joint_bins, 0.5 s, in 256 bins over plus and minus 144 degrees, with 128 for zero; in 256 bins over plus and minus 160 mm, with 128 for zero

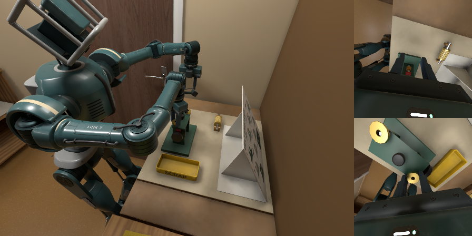R joints 92 2 -84 86 -88 96 40, 405 78 173, 0 0 -100, 70 -71 0, 30. L joints 90 63 -73 104 -86 106 -53, 438 319 218, 0 0 -100, 100 -8 0, 42. Torso joints 443. Base. Camera 512 -564 715, -12 77 -63, 99 17 2

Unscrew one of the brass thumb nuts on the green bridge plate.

128 128 128 128 128 128 71 57 128 128 128 128 128 128 128 97 128 128 128 128
